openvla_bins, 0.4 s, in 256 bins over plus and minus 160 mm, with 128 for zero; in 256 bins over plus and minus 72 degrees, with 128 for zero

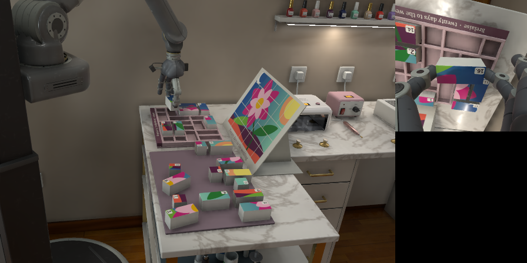R -111 -146 1646, -6 89 44, -33 -44 84, 80, tips 0 -54 176, 30 95 176, 0 50 178, -30 94 176. Base. Camera 717, 6 -89 -44

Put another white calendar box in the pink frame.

127 125 164 127 140 135 109 128 128 128 128 128 128 128 128 128 128 128 128 128 128 128
